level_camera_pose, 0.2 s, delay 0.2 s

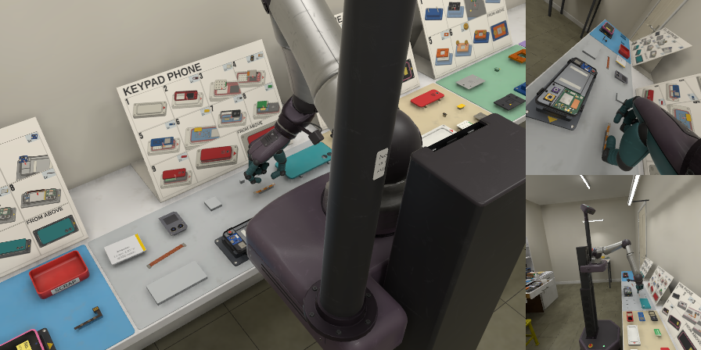R -11 859 965, -2 100 -1, -93 -2 -38, 14, tips 17 27 106, 18 68 108, 6 44 74, -10 40 66, -22 39 60. Base. Camera 904, -1 66 75, 100 2 0
R497715491498600499407498462014t500500500i500500500m500500500r500500500l500500500 B500500500

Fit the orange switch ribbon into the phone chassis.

R496719495498600498418498443014r500501499l500499499
